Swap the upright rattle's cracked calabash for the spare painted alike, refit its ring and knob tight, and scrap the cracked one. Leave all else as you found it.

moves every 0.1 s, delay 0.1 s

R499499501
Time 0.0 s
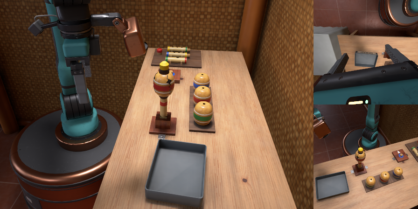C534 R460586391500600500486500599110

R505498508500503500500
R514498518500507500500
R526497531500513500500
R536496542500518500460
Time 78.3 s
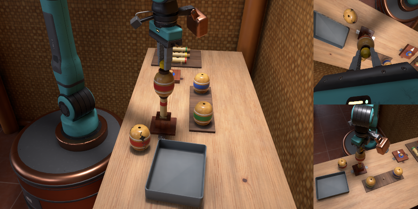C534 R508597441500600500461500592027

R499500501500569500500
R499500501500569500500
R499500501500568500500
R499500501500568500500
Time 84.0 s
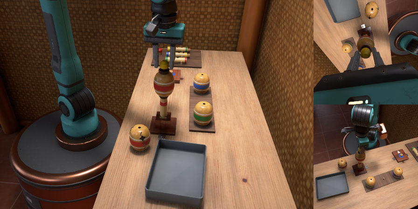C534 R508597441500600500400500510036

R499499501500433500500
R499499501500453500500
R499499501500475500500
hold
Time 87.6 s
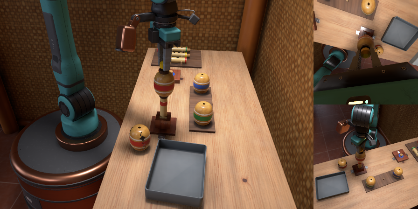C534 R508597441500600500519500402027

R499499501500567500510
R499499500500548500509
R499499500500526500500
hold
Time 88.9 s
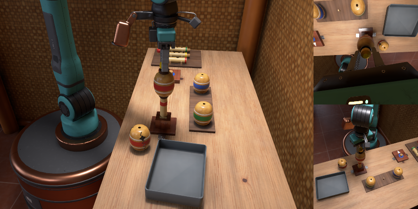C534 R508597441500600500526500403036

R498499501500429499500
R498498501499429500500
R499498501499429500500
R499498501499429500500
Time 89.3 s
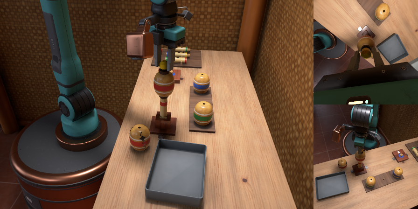C534 R508597441500600501584500445036

R499499501500429499500
R499499501500429499500
R499499501500429499500
R499499501500430500500
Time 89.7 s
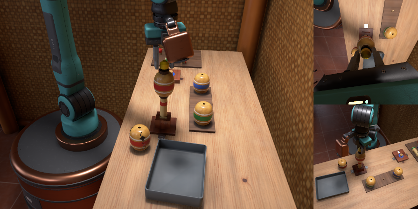C534 R508597441500600500597500525036

R499499501500430500500
R499499500500429500500
R498498500500429500500
R498498501500429500500
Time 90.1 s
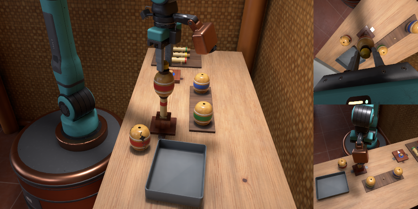C534 R508597442500600500548500588036

R499498501500429500500
R499499501501429500500
R499499500501429500500
R499499500501429500500
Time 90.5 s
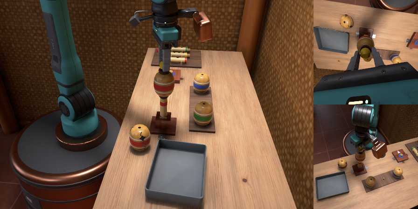C534 R508597442500600499467500594036

R499499501500429500500
R499499501500429500500
R499499501500430500500
R499498501500430500500
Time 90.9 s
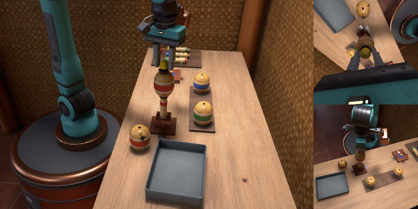C534 R508597441500600500405500530036

R499498501500429500500
R499498501500433500500
R499499501500452500500
R499499501500474500500
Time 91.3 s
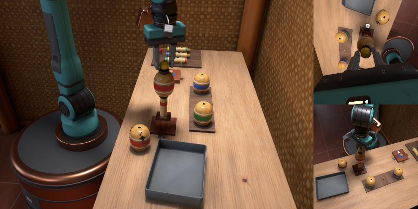C534 R508597441500600500408500460036

hold
R498499501500498501464
hold
hold
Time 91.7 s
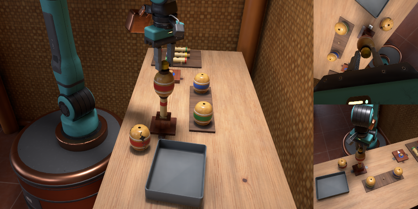C534 R508597442500600500420500440027

R499499500
R499499500499504500500
R499499500499523500500
R499499501499545500500
R499499501500561500500
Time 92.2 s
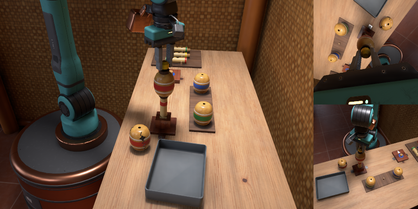C534 R508597441500600500412500452027

R499499501500568500500
R498499501500570500500
R498499501500571500500
R498499501500571500500
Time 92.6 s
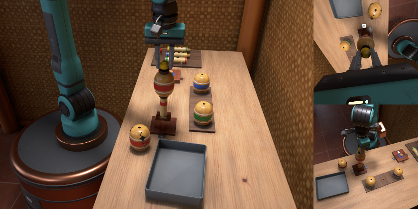C534 R508597441500600500404500528027

R498499501500571500500
R498499501500571500500
R498499501500571500500
R499499501500571500500
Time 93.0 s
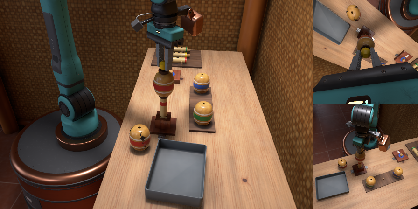C534 R508597441500600500447500585027

R499499501500571500500
R499499501500571500500
R499499501500571500500
R499499501500571500500
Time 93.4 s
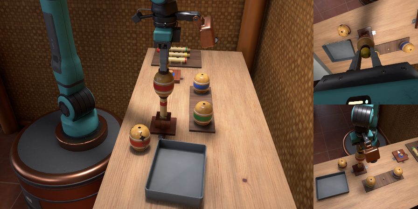C534 R508597441500600500526500596027

R499499501500571500500
R498499501500571500500
R498499501500571500500
R499499501500571500500
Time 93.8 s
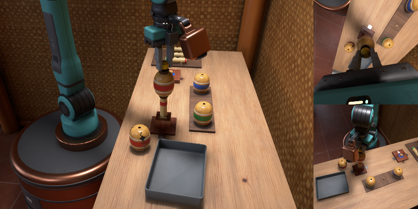C534 R508597441500600500593500536027

R499499501500571500500
R499499501500571500500
R499499501500571500500
R499499501500571500500
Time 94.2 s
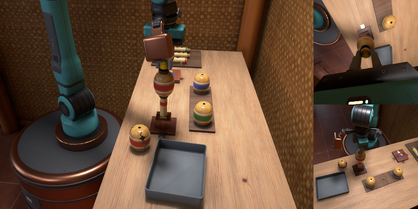C534 R508597441500600500594500466027

R499499501500571500500
R499499501500571500500
R499499501500571500500
R499499501500571500500
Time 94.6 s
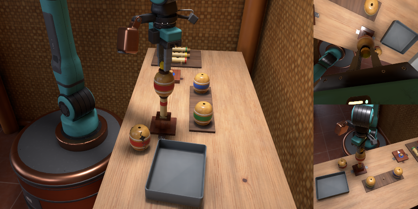C534 R508597441500600500528500404027

R499499501500567500510
R499499500500548500509
hold
hold
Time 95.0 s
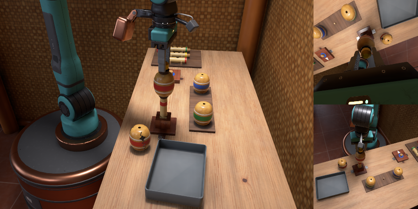C534 R508598442500600499464499407036

hold
hold
hold
R499499501500477500500
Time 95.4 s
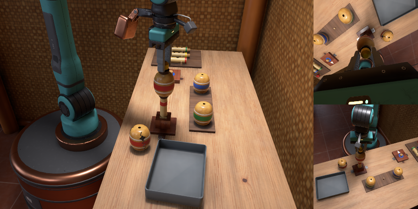C534 R508598441500600500457500410036

R499499501500454500500
R499499501500437500500
R499498501500431500500
R499498501500430500500
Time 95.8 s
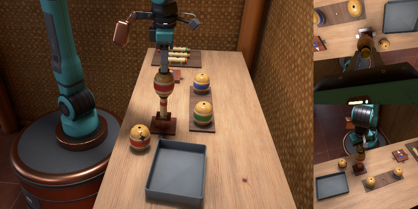C534 R508598441500600500516500401036

R499499501500429500500
R498499501500429500500
R498499501500429500500
R499498501500429499500
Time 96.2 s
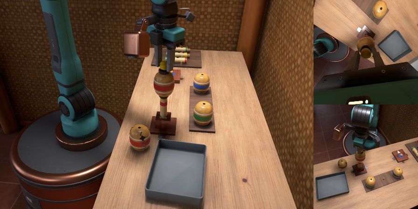C534 R508598441499600500584501445036

R499498501500429499500
R499499501500429499500
R499499501499429499500
R499499501499429499500
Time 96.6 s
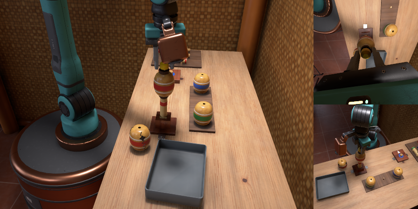C534 R508598441500600500597500525036

R499498501500429500500
R498499501500429500500
R499499500500429500500
R498499500500429500500
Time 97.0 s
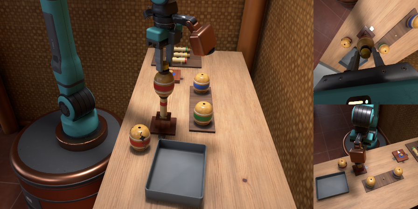C534 R508598441500600500547500588036

R499498501500430500500
R499498501500430500500
R499499501501429500500
R499499501501429500500
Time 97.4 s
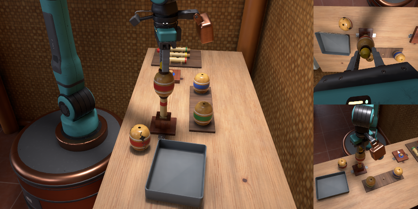C534 R508597442500600499467501595036

R499499500501429500500
R499498501500429500500
R499499501500429500500
R499499501500429500500
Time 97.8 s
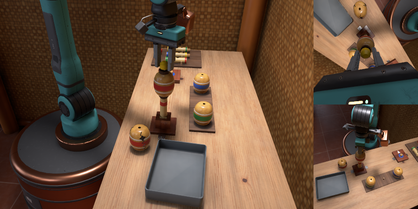C534 R508597442500600500408500540036

R499499501500429500500
R499499500500429500500
R498498501500433500500
R498498501500452500500
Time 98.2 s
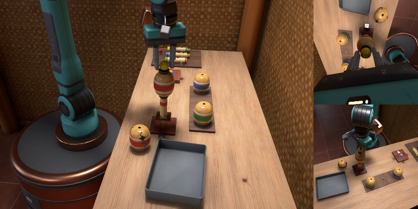C534 R508598441501600500405500469036

hold
R499499501
R499499500499498501464
hold
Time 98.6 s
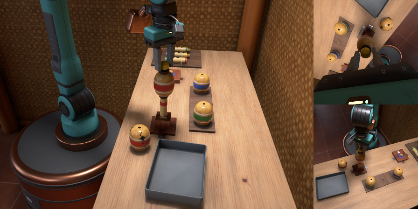C534 R508597442500600500420500441036

R499499501500500500500
hold
R499499501500504500500
R499499501500523500500
R499499501500545500500
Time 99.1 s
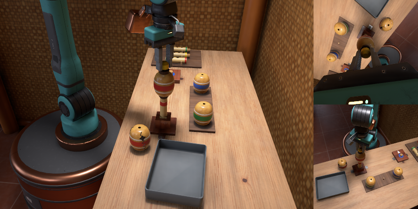C534 R508598441500600500419500441027

R499499501500562500500
R499499501500568500500
R499499500500570500500
R498499500500571500500
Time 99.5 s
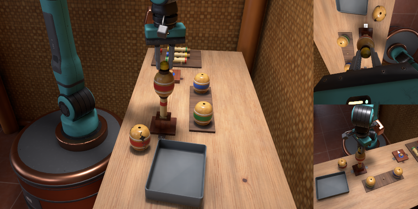C534 R508598442500600500400500498027

R498499501500571500500
R498499501500571500500
R498499501500571500500
R499499501500571500500
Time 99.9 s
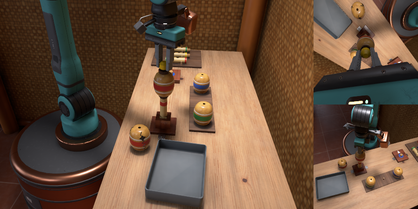C534 R508598441500600500430500572027

R499499501500571500500
R499499501500571500500
R498499501500571500500
R498499501500571500500
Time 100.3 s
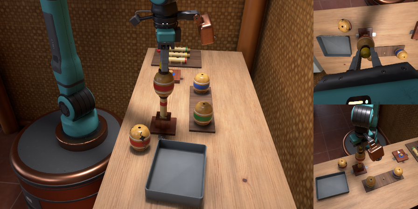C534 R508598441500600500516500599027

R498499501500571500500
R499499501500571500500
R499499501500571500500
R499499501500571500500
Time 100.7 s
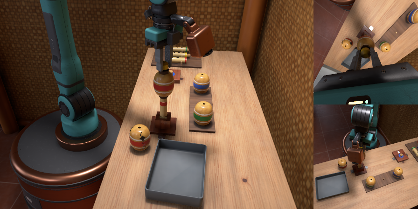C534 R508598441500600500578500563027

R499499501500571500500
R499499501500571500500
R499499501500571500500
R499499501500571500500
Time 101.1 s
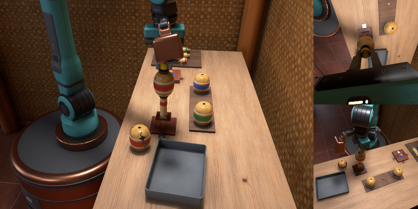C534 R508598441500600500597500475027

R499499501500571500500
R499499501500570500500
R499499501500570500500
R499499501500571500500
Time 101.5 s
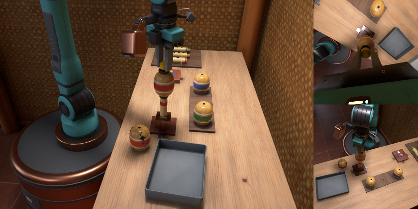C534 R508598441500600500548500412027

R499499501500571500500
R499499501500567500510
R499499501500548500509
R499499501501526500500
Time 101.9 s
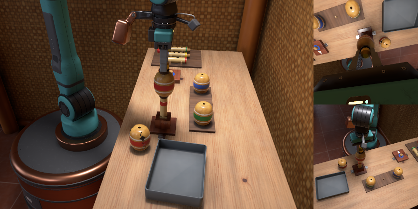C534 R508598442500600499478499402037

hold
hold
hold
hold
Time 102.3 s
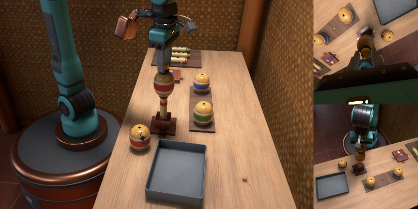C534 R508598442500600500457500410036

R499499500499478500500
R499499500499456500500
R499499501500439500500
R499498501500434500500
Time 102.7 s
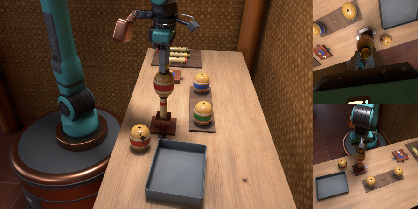C534 R508598441500600500494500400036

R499498501500433500500
R499498501500433500500
R498499501500432500500
R499499501500432499500
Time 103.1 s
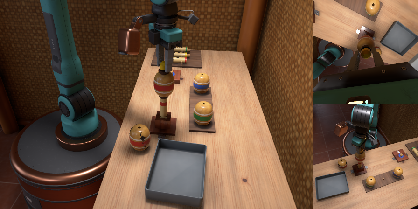C534 R508598441500600500559500419036

R499499501500432499500
R499499501500432499500
R498499501499432500500
R498499501499433500500
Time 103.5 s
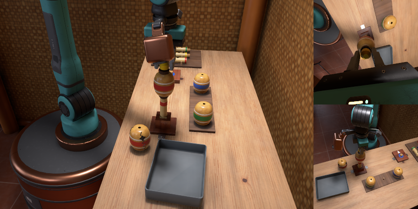C534 R508598441500600500599500485036

R499498501500433499500
R499498500500433499500
R499498500500432500500
R499499501500432500500
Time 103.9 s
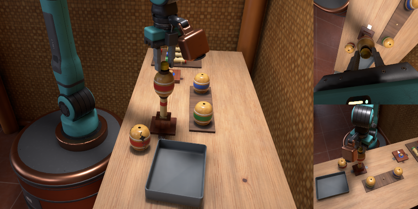C534 R508598441500600500574500567036

R499499501500432500500
R499499501500432500500
R498499501500432500500
R498499501500433500500
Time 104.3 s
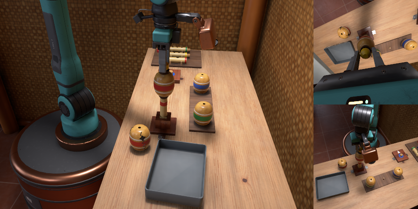C534 R508598442500600499504501600036

R499499500501433500500
R499498500501433500500
R499498500501432500500
R499498501500432500500
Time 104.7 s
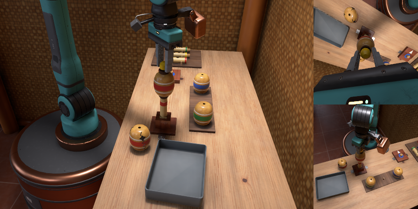C534 R508598441500600500440500580036

R499499501500432500500
R499499501500432500500
R499499501500433500500
R499499501500436500500
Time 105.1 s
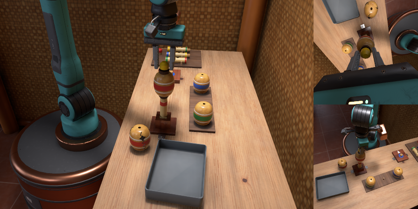C534 R508598441500600500400500503036

R499499501500454500500
hold
hold
R499498501500498500464
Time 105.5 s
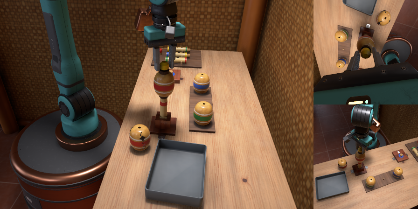C534 R508598441500600500407500464036

hold
hold
hold
R498499501500504500500
R498499501500523500500
